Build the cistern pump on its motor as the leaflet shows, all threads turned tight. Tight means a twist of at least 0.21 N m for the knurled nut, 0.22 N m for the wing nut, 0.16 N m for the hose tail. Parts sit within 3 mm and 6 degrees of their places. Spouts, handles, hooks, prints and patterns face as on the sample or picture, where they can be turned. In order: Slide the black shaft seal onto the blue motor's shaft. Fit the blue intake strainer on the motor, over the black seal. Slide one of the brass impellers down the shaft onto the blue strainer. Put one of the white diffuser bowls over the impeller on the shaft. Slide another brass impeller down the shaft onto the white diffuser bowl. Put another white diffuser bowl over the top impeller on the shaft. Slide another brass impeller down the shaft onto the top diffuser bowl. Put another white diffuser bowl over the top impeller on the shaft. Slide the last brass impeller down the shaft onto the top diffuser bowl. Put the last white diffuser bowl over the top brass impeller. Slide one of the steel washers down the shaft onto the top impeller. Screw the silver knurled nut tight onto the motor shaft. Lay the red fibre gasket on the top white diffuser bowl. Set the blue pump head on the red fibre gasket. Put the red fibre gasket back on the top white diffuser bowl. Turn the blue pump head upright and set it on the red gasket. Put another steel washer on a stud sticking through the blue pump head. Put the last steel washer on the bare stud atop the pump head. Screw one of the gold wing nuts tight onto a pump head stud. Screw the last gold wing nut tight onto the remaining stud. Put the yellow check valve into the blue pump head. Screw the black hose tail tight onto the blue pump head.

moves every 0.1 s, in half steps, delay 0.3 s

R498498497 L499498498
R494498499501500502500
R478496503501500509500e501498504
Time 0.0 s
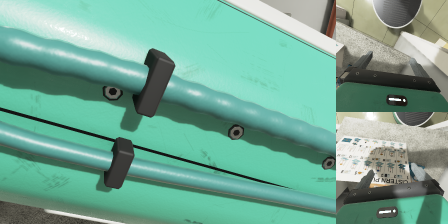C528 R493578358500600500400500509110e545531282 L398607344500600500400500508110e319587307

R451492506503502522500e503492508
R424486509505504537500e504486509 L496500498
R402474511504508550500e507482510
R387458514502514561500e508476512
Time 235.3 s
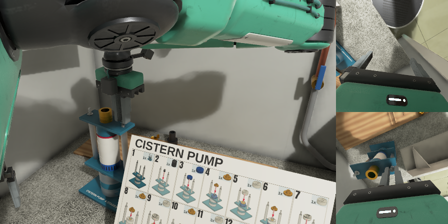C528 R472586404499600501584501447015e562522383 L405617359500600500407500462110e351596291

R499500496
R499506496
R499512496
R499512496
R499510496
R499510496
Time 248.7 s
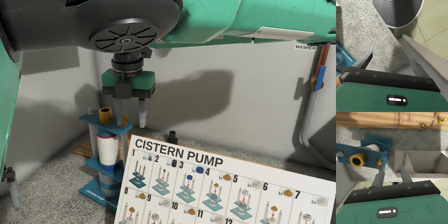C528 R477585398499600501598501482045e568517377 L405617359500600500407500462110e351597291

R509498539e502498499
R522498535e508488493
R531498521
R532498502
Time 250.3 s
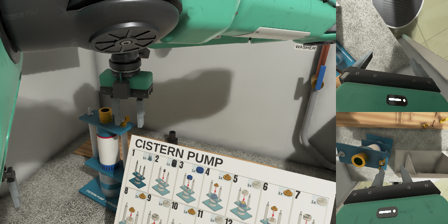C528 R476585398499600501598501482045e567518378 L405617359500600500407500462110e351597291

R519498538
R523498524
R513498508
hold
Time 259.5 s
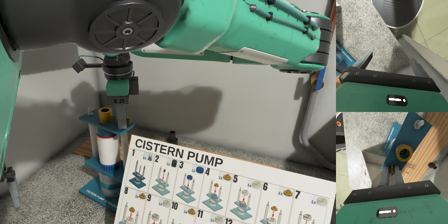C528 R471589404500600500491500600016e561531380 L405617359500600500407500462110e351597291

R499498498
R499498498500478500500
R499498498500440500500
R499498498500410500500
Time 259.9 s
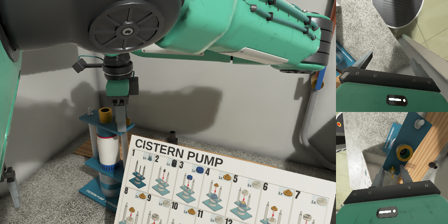C528 R472589404500600500492500600045e561531380 L405617359500600500407500462110e351597291

R499498496500400500500
R499498496500400500500
R499496498500400500500
R499498498499400498500
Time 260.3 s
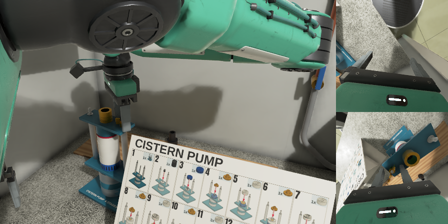C528 R472589404500600500448500585045e561531380 L405617359500600500407500462110e351597291

R499498496499400498500e499486509
R497498497498398501500
R499496498498398501500
R499498498499410498500
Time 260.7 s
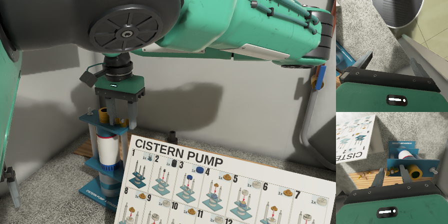C528 R472589404501600501404500528045e561529381 L405617359500600500407500462110e351597291

R499498496500430500500
R499498496500456500500
R499498496500480500500
hold
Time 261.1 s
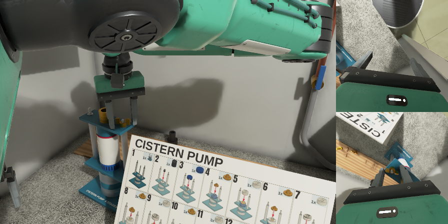C528 R472589404501600501408501461045e561527382 L405617359500600500407500462110e351597291

hold
R499498498500502500460
R499498498500502500460
R499498498500500500465
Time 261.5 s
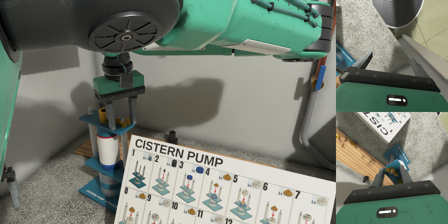C528 R472589404500600501415501448045e562526382 L405617359500600500407500462110e351597291

hold
hold
hold
hold
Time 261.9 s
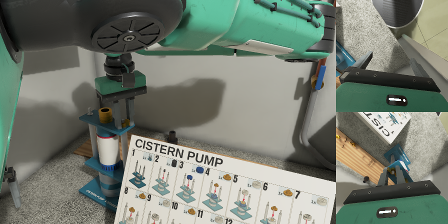C528 R473589404500600500415500448021e562526382 L405617359500600500407500462110e351597291

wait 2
R492498501502516499500
R492498501502528499500
R492498501502524499500
hold
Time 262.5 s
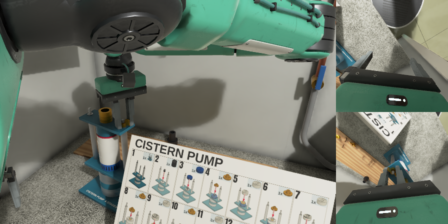C528 R473589404500600500414500450021e562526382 L405617359500600500407500462110e351597291

hold
R492498501502508499524
hold
hold
hold
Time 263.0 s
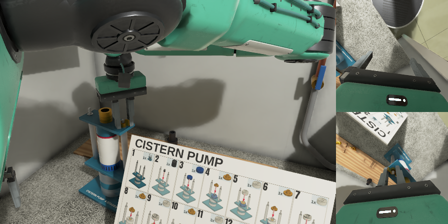C528 R473589404500600499410500457021e562527382 L405617359500600500407500462110e351597291

hold
hold
R501496497
R503486497
R501470496
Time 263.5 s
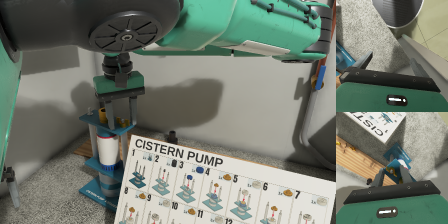C528 R471589404500600500409500458045e561527382 L404617360500600500407500462110e351597291

R497448497
R497430499
R500430500500498500500
R506444498500496500500
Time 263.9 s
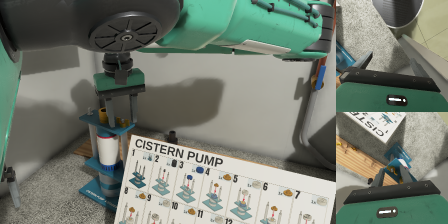C528 R472587404500600500409500459045e562526382 L405617359500600500407500462110e351597291

R515472499500492500500
R527498504502486499500
R540528505500478500500
R553550507500472500500
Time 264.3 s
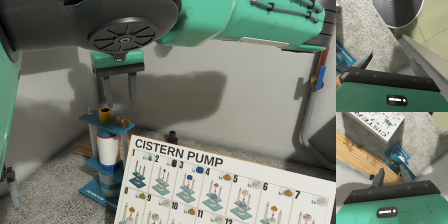C528 R472574404500600500409500458045e562522383 L404617359500600500407500462110e351597291

R562562508500466500500
R565566510502464499500
R567568511502464499500
R567568511500462500488
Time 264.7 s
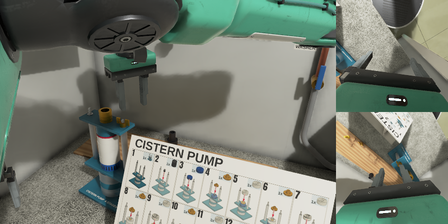C528 R480578406500600500417500445045e568518377 L405617359500600500407500462110e351597291

R566568509500462500500
R566568509502464499500
R567568511502464499500
R567568511500462500500
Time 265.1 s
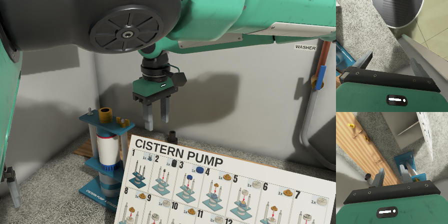C528 R494593409500600500434500425037e575513368 L405617359500600500407500462110e351597291

R567568511500462500500
R566568509502464499500
R565566510502464499500
R565566510500464500500
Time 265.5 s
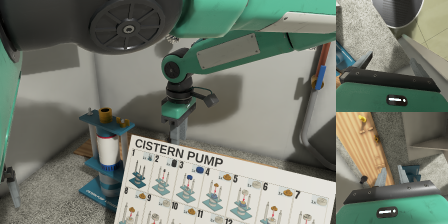C528 R509609412499600501457500410033e577511364 L405617359500600500407500462110e351597291

R562568508500464500500
R558568508500468500500
R541566503500476500500
R524558502502486499500
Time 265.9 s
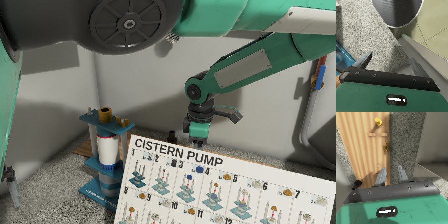C528 R523624414499600501483501401033e578512363 L405617359500600500407500462110e351597291

R510546499502494499500e488522515
R504530499
R500512500
R499502496
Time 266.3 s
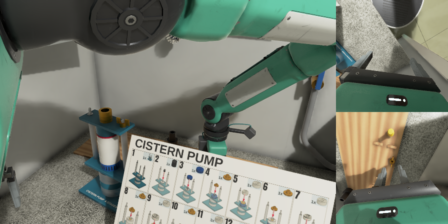C528 R532640416499600501501501400033e575519366 L405617359500600500407500462110e351597291

R499498496
hold
hold
R501504496
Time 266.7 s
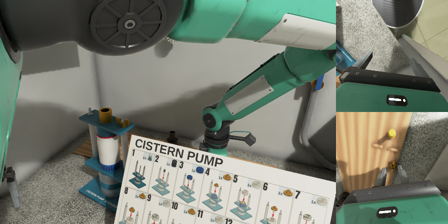C528 R533643416499600501502501400033e575520366 L404617359500600500407500462110e351597291

R502514493497500499500
R502524493
R501528496500500500500
R501522496
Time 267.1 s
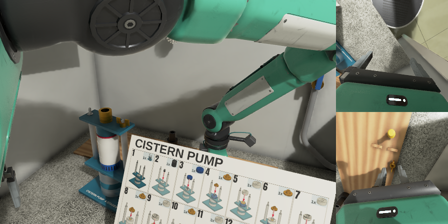C528 R533644416499600500502500400033e574521367 L404617359500600500407500462110e351597291

R499514498
R497506499
hold
hold
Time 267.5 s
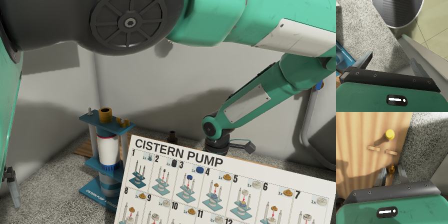C528 R533649415499600500502500400033e573524368 L405617359500600500407500462110e351597291

R499496498500500500467
hold
hold
hold
R499496498
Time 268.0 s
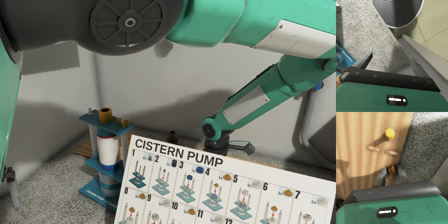C528 R533650415499600500502500400030e573524368 L405617359500600500407500462110e351597291

R499486498
R499472498
R495452498
R489438498
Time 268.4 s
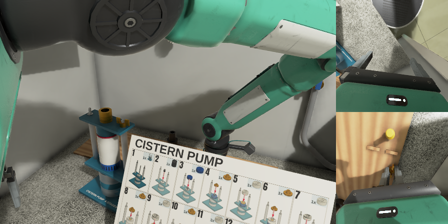C528 R533649415499600500502500400015e573524368 L405617359500600500407500462110e351597291

R477430500
R460430501
R439430502
R427430504
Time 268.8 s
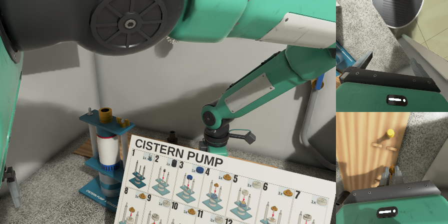C528 R532639416499600500502500400015e575519366 L405617359500600500407500462110e351597291

R419430504
R418430503
R420428502
R420428502
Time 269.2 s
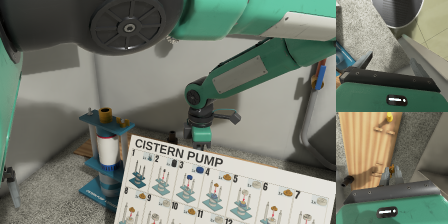C528 R519624416499600500502500400015e576515366 L404617359500600500407500462110e351597291

R420430502
R419430504
R419430504
R420430502
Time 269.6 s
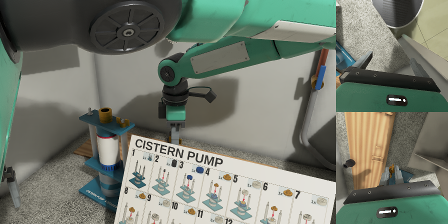C528 R502609417499600500502500400015e574516369 L405617359500600500407500462110e351597291

R420428502e462516545
R418430503e459516548
R414434502e449520554
R410442501500502500500
